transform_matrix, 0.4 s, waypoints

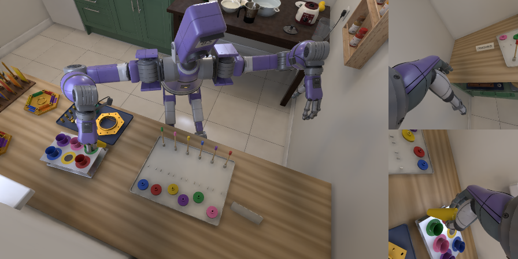R 413 -443 194, -22 -34 -91, 97 6 -25, 34, tips 16 22 124, 24 70 125, 6 72 125, -10 43 55. L 413 440 300, 0 0 -100, -100 0 0, 96, tips 15 12 123, 21 -106 124, 4 -106 125, -13 -107 122. Base. Camera 904 -128 944, -55 13 -83, 15 99 5
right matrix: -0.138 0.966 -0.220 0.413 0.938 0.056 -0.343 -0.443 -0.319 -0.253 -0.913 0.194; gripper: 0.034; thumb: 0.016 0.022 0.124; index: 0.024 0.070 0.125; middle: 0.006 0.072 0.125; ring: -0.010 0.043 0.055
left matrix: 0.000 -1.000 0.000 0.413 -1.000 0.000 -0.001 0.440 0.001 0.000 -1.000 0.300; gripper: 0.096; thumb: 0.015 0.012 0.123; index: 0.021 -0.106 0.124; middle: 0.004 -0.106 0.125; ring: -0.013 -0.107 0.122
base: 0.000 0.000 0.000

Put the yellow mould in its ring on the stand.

right matrix: 0.155 0.957 -0.245 0.412 0.769 -0.273 -0.578 -0.549 -0.620 -0.099 -0.779 0.202; gripper: 0.019; thumb: 0.016 0.034 0.122; index: 0.023 0.064 0.124; middle: 0.006 0.065 0.123
